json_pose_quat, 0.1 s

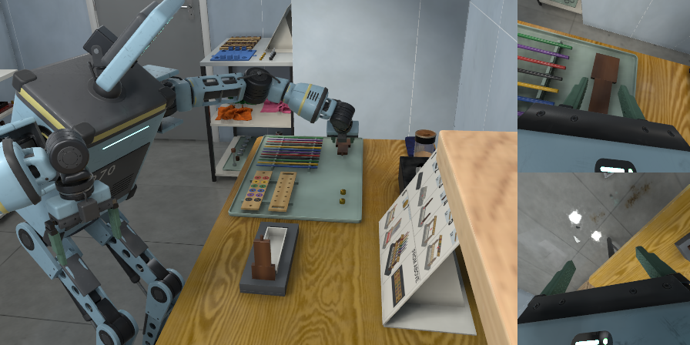R 379 -329 233, 0 0 -100, 25 97 0, 110. L 471 781 50, -24 65 -72, 94 35 0, 56. Base. Camera 1135 -871 804, -48 76 -45, 86 51 -5
{"right": {"position": [0.379, -0.329, 0.233], "rotation": [0.002, 0.127, 0.992, 0.001], "gripper": 0.110}, "left": {"position": [0.471, 0.781, 0.050], "rotation": [0.307, -0.529, -0.762, -0.215], "gripper": 0.056}, "base": [0.000, 0.000, 0.000]}

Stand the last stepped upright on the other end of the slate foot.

{"left": {"position": [0.473, 0.784, 0.050], "rotation": [0.309, -0.527, -0.761, -0.218]}}
